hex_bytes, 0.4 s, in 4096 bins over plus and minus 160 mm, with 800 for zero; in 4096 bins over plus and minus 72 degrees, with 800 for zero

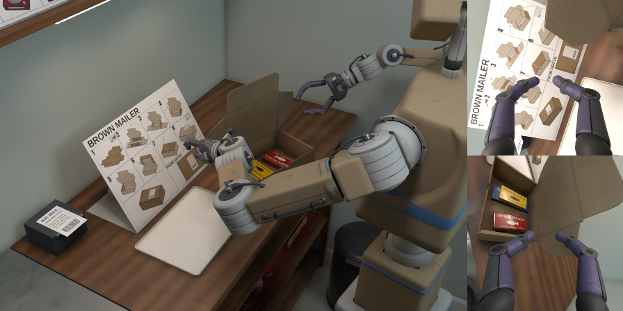R 226 861 1480, -85 52 -10, -46 -64 62, 34, tips 0 -25 146, 0 25 147. L -116 889 1258, -54 47 70, 65 76 -1, 21, tips 0 21 145, 0 -17 145. Base. Camera 1058, 0 58 81, 100 0 0

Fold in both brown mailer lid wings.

5659A17737018EBB49BAE8008008008008008008E6812812669A94533BBD800800800800800800800800800
